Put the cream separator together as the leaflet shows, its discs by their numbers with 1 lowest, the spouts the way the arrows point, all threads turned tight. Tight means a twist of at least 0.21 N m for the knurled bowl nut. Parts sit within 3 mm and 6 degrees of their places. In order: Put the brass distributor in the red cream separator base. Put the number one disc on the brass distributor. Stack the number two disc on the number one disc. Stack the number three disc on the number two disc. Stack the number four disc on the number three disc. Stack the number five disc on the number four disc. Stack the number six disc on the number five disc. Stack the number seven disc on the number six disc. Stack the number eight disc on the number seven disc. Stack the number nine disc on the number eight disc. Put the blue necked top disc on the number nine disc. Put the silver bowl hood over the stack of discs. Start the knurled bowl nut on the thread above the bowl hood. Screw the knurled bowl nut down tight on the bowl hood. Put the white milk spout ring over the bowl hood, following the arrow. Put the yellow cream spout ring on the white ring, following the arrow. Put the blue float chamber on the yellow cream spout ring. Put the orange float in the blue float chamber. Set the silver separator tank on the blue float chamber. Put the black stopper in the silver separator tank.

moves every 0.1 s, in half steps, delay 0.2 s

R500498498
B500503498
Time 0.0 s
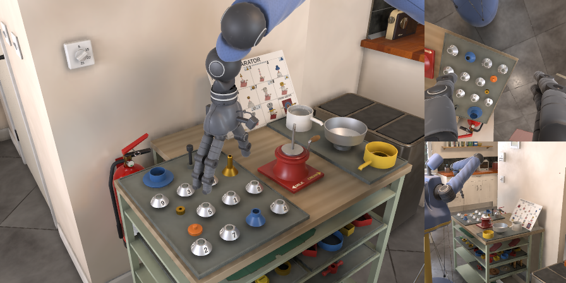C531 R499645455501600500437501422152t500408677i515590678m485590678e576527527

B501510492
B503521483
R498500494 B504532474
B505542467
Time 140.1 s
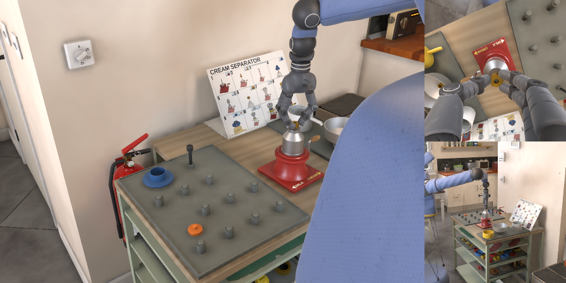C531 R561663546500600499400501500015t500480676i515516678m485518678e665553535

R498496498500592500500
R498498498500594500500e504504500
R498498500500596500500
R498496498500578500500
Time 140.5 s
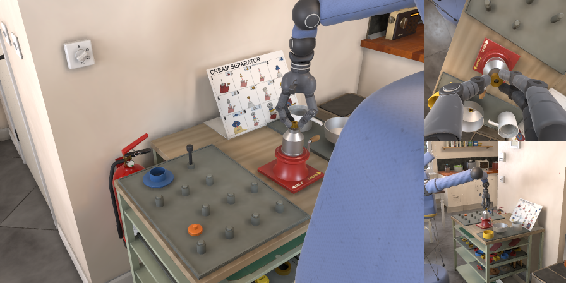C531 R561663545500600499418501557015t500480676i515516678m485518678e665551535

R500496498500542500500
hold
hold
Rt500510496i500495498m500490496e500488496
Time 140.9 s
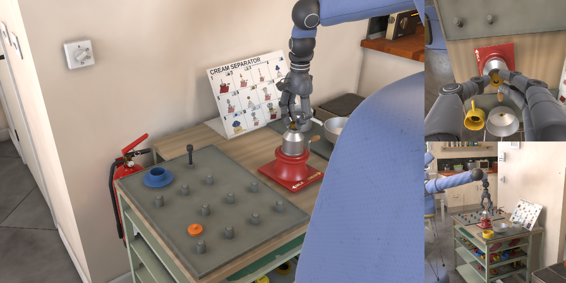C531 R560663545500600499459501591015t500480676i515516677m485518678e665553535

R500498498t500504499i500498500m500496499e496480494
R500498498502492498500t500499500i500501500m500501500e494476494
R500496498502480498500t500498500i500502500m500502500e494478494
R500498498500450500500t500497500i500503500m500503500
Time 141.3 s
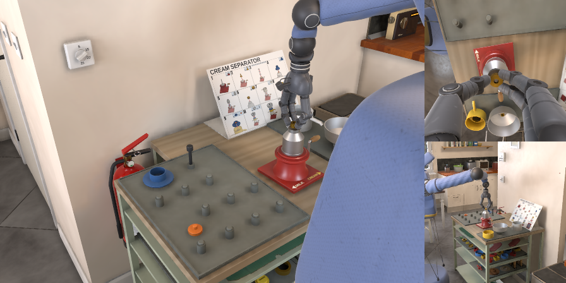C531 R560663545500600499459501591015t500479676i515516678m485518678e665550534

R502498500500420500500t500496500i500504500m500504500e502484494
R502498500500404500500t500496500i500508500m500506500
R500496498502400500500i500508500m500504500
R500498498500402500500i500505500e498488496
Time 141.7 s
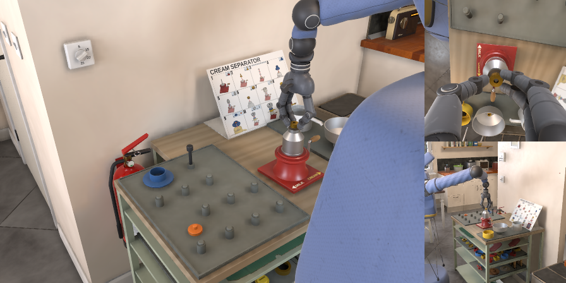C531 R561663546500600500425500566024t500475676i515520678m485522678e664545533

R500496500500402500500i500501500
R498496500502402500500e494482494
R500498500502400500500
R498498500500402498500
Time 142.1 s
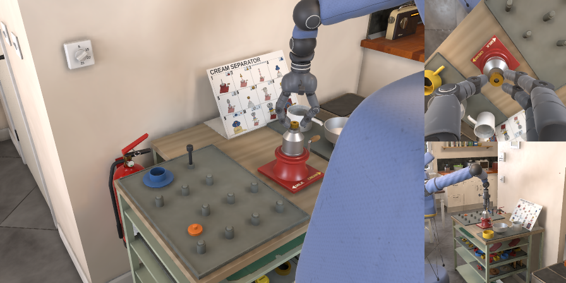C531 R561663546500600499400500508030t500473676i515526678m485525678e663543532

R498496500500406498500
R496496500502408500500
R498498500502406500500
R498498498500404500500
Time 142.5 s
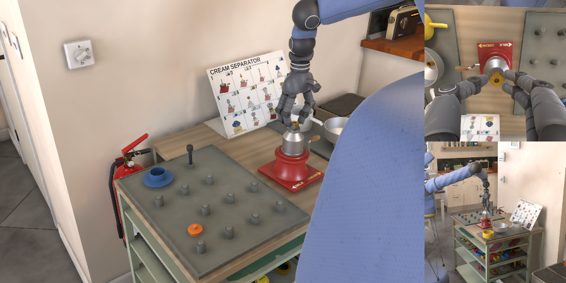C531 R561663547501600499425500434030t500473676i515526678m485525678e662539531

R494498498500402500500e492488496
R494498498500402500500
R496496498502402500500e490482493
R496496496502402500500
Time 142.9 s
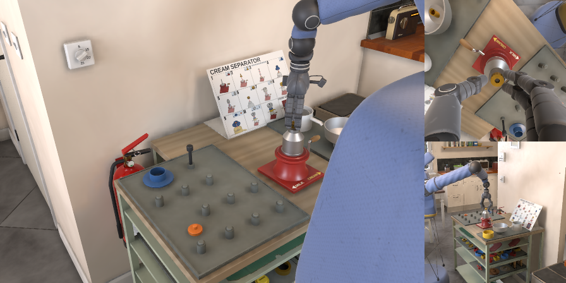C531 R561663547500600499477499403030t500473676i515526678m485525678e660537530

R496498496500402500500
R496498496500400500500e488482493
R496496496502400500500
R496496494502402500500
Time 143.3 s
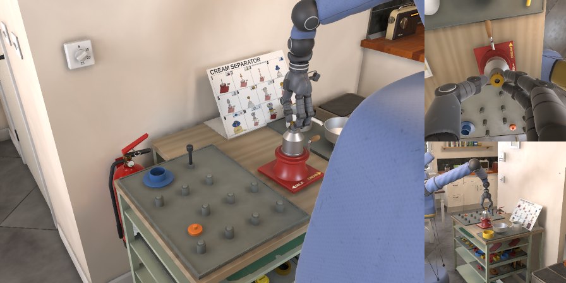C531 R560663547500600499555499416030t500473676i515526678m485525678e657532528

R498498494500402500500e488484493
R498498496500402500500
R498496494502402500500e489478489
R500498494502400500500
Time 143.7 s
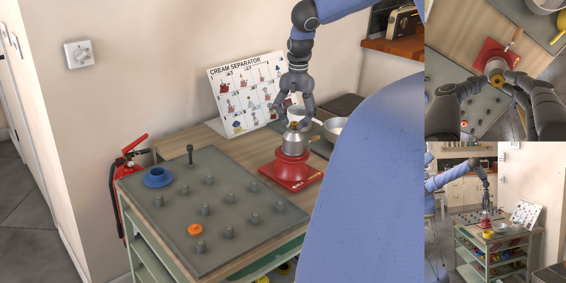C531 R559663547500600499597500474030t500473676i515526678m485525678e655527526

R500496494500402500500
R500496494500402500500e487482491
R500498496500402500500
R500496496500400500500
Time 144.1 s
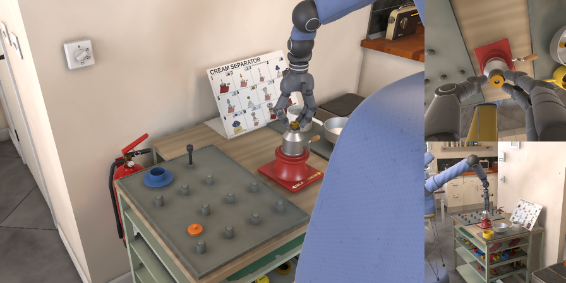C531 R560663546500600499590500544030t500473676i515526678m485525678e653522523

R502498494500400500500e487478487
R502498494502406500500t500504500i500496500m500496500
R500496496502436500500i500495500e496494498
R500496498500468500500t500505500m500496500e508514508
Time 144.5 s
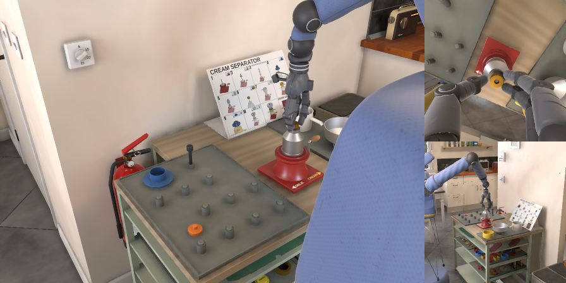C531 R560664545500600499537501593030t500473676i515526678m485525678e649516520

R500498498500488500500t500505500i500495500m500499500e511524513
Rt500504500i500495500m500501500e513528515
Rt500505500i500495500e513526515
R498498498500508500500t500501500i500499500m500499500e515532517
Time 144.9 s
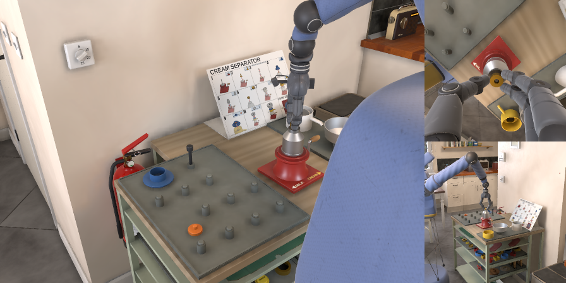C531 R560663545500600500515500599019t500479677i515520678m485521678e652519522

R498498498500540500500t500506498i500496498m500495499e532566532
R496498500500576500500t500511495i500492496m500491497e534576536
R498500500500596500500t500514494i500490496m500489496
R498498500500602500500
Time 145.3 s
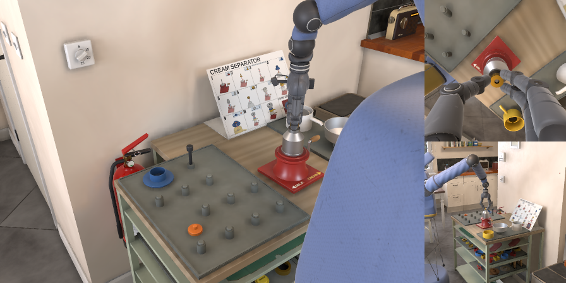C531 R560663545500600500534500594016t500481677i515518678m485521678e657530527

R498496500500602500500t500514494i500491497m500490497e507526510
R498496500500602500500
R498498500500602500500
R498498500500602500500e505522510
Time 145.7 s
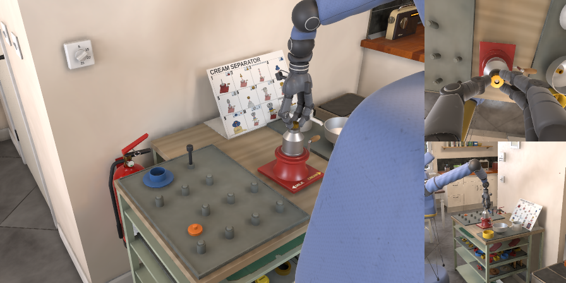C531 R560663546500600500588500547014t500482676i515517677m485520677e659536529

R500496500500602500500
R500496500500598500500
R500498500500594500500e504508502
R500496500500596500500e500500500
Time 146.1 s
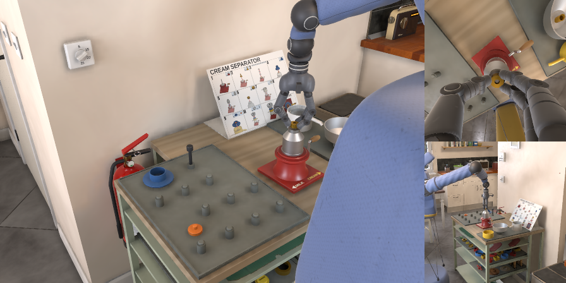C531 R560664547500600500597500474014t500482676i515517677m485520677e661540531

R500496498500600500500
R500498498500600500500e512522507
R500496498500598500500
R500496498500598500500e510522507
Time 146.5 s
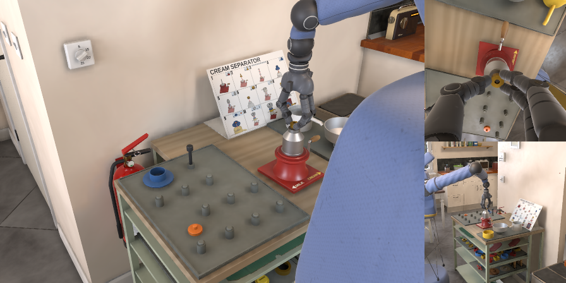C531 R560664547501600500556499417014t500482676i515517677m485520677e661541532

R500498498500598500500
R500496498500598500500e510520507
R500496498500598502500
R498498498500598500500e510522507
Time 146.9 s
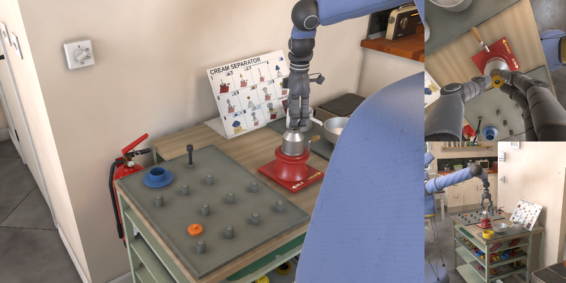C531 R561664547501600499488500401014t500482676i515517677m485520677e663545533

R498496498500598500500
R498496498500598500500e506516504
R498498498502598500500
R498496498502596500500
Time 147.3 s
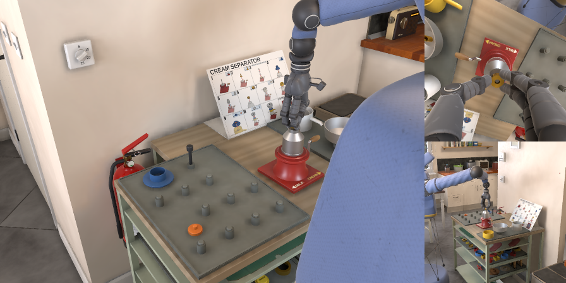C531 R561664547500600499426500433014t500482676i515517677m485520678e665549534

R498496498500596500500e506518504
R498498498500598500500
R498496498500600500500e504516504
R496496498500596500500
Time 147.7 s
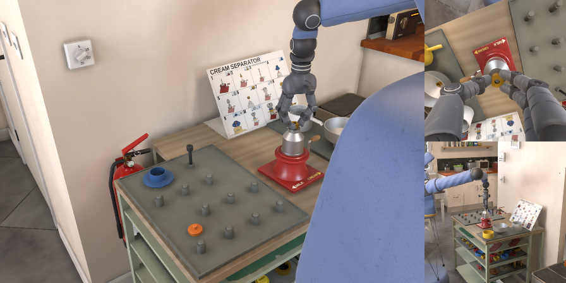C531 R562664546500600499400500497014t500482676i515517677m485520677e665552535

R496498498500594500500e500492498
R498496498500596500500e496480494
R498496498500596500500
R498498500500590500500e504510502
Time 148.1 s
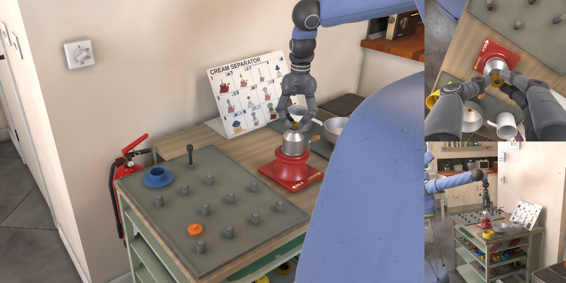C531 R561664545500600499422501563014t500482676i515517677m485519677e665551535

R498496500500558500500
R500496500502522500500
hold
R500496500500500500500
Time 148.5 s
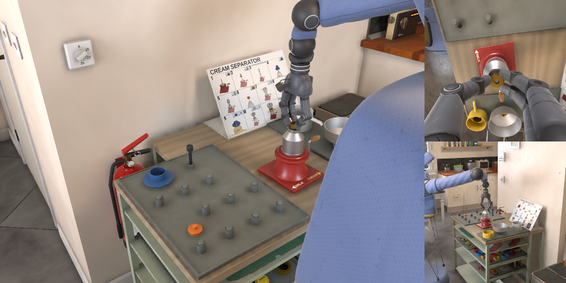C531 R561664545500600499463501593014t500481676i515517677m485519677e665552535

hold
hold
Rt500510496i500493498m500493498e500494498
Rt500503499i500498499m500498499e496486496
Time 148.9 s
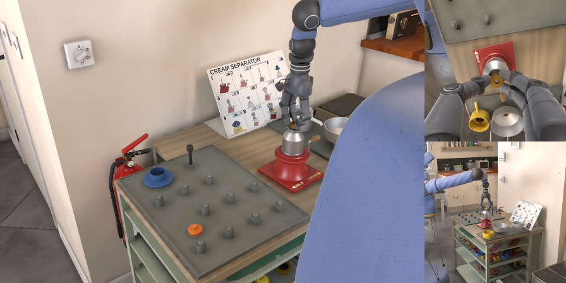C531 R561664545500600499464501593014t500481676i515517677m485519677e665552535

R500496498502492500500t500499500i500501500m500501500e494480494
R500496498502480500500t500498500i500502500m500502500e496476492
R502498500500450500500t500497500i500504500m500503500
R502498500500418500500t500497500i500504500m500505500e498484494
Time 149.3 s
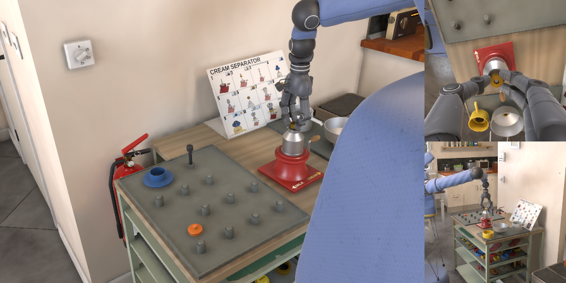C531 R561664545500600500461500592017t500479676i515518678m485520677e664548534

R502498500500402500500t500495500i500506500m500505500
R500496498502400500500m500503500
R500496500502400500500e496488496
R500496500500400498500
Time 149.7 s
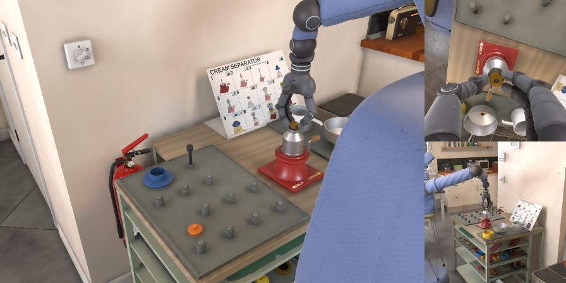C531 R561664546500600499416500555027t500475676i515523678m485525677e664544532

R500496500500402498500e492484496
R498498500500400500500
R498496500502402500500
R498496500502404500500
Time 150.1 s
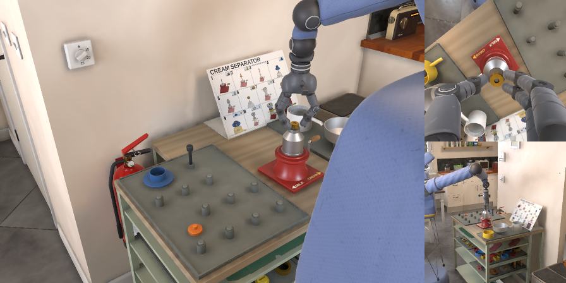C531 R561664546501600499401500485030t500473676i515525678m485525678e662540531

R496498500500408500500
R496498500500406500500
R496498500502402500500e492488496
R496496498502400500500
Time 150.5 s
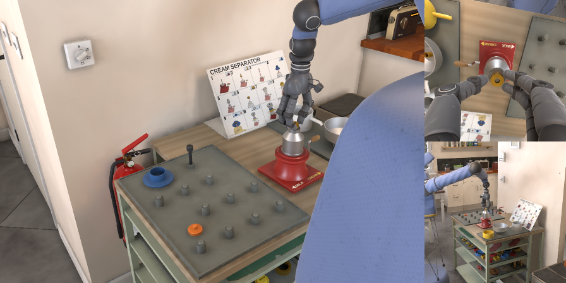C531 R561664547500600499434500425030t500473676i515525678m485525678e661539531

R496496496500400498500e488482495
R494496498500400500500
R494498498500400500500e488482493
R496498496502400500500
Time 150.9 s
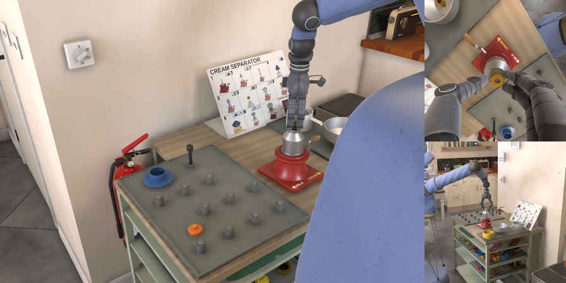C531 R560664547500600499501499400030t500473676i515525678m485525678e659534529

R496496494502400500500e488480491
R496496494500400500500
R498498496500402500500e488480493
R498498496502400500500
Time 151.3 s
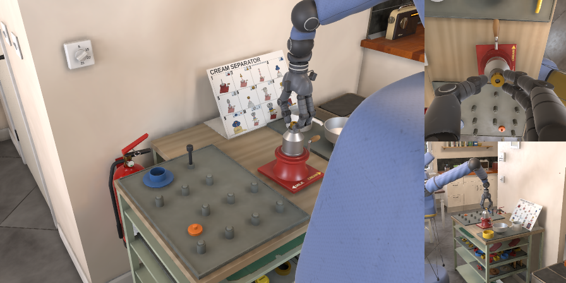C531 R560664547500600500568499427030t500473676i515525678m485525678e656530527

R498496494502400500500
R498496494500400500500e488482491
R498496494500400500500
R498496494500402500500e487478489
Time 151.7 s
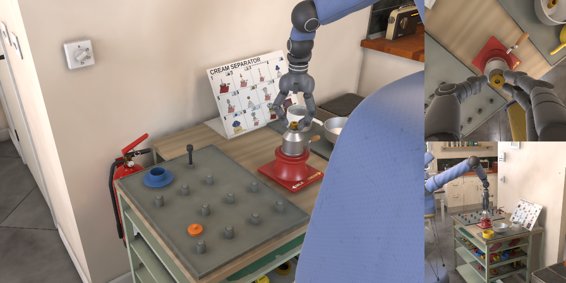C531 R560664546500600500600500491030t500473676i515525678m485525678e654525525

R500498494500400500500
R500496496502400500500
R502498496502400500500e487480487
R502498496500400500500
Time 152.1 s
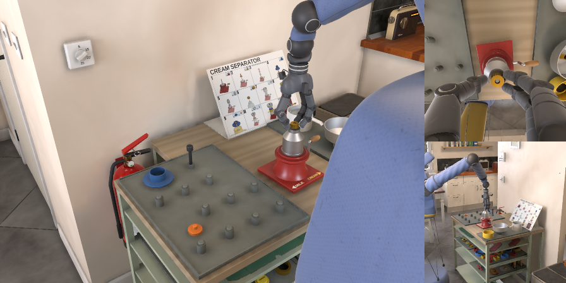C531 R560664546500600499580500560030t500473676i515525678m485525678e651519522

R502496496500406500500t500504500i500497500m500497500
R500496496500436500500i500496500
R500498496500468500500t500504500m500496500e502508506
R498498498500488500500t500504500i500496500m500496500
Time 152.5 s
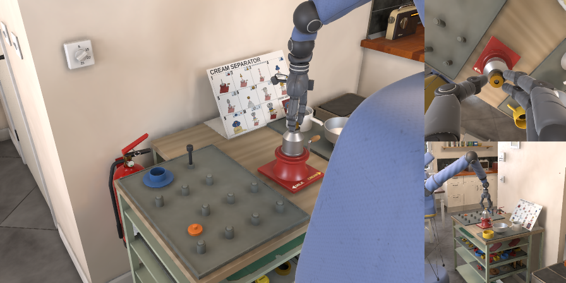C531 R560664546500600500524500597027t500475676i515524678m485524677e649515520

Rt500504500i500496500
Rt500504500i500496500m500502500
R498496496500508500500t500499500i500496500
R498498496500542500500t500501500i500501500m500500501
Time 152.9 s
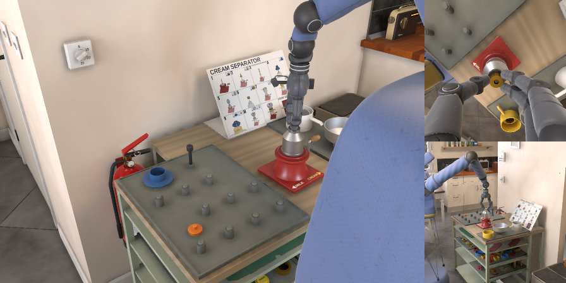C531 R560664546500600499515501599019t500479677i515519678m485521678e649516520

R498498498500580500500t500506498i500496499m500495499
R498498500500598500500t500512496i500493497m500490497
R496498500500602500500t500514494i500489496m500489496e511530517
R496496500500602500500
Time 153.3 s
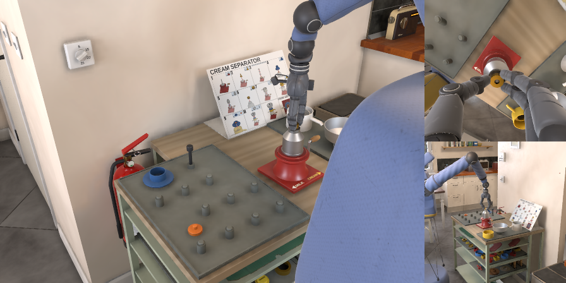C531 R560664546500600499551501586017t500480676i515518678m485521678e652520523

R498496500500602500500t500513495m500490497
R498496500500602500500e509528515
R498496500500602500500
R498496500500602500500e509526513
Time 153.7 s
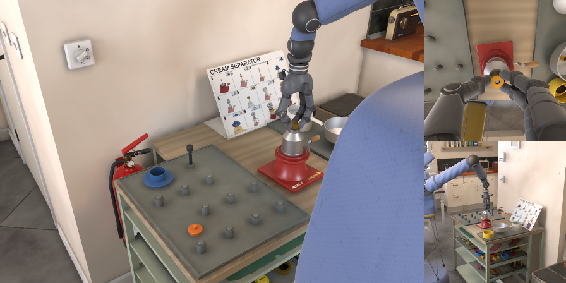C531 R560664546500600500596500528014t500482676i515517677m485520677e654526525

R500496500500602500500
R500496500500602500500e511526511
R500496500500602500500
R500496500500602500500e511526511
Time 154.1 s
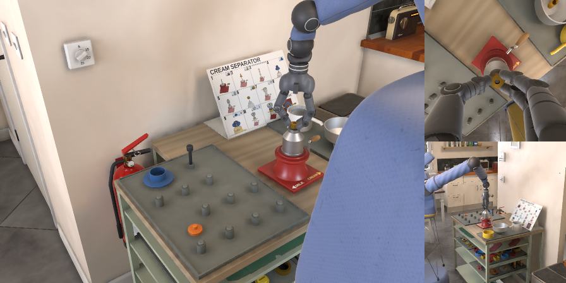C531 R560664547500600500590500456014t500482676i515517677m485520677e657530527

R500496498500602500500
R500496498500602500500e511526511
R500496498500600500500
R500496498500598500500e510522509
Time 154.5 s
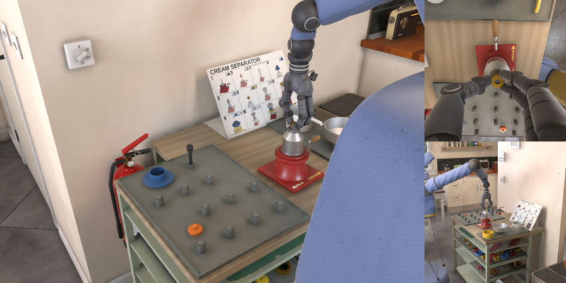C531 R560664547500600500535500406014t500482676i515518677m485520678e659535529

R498496498500598500500
R500496498500598500500e512522507
R498496498500598500500
R498496496500598500500e510520507
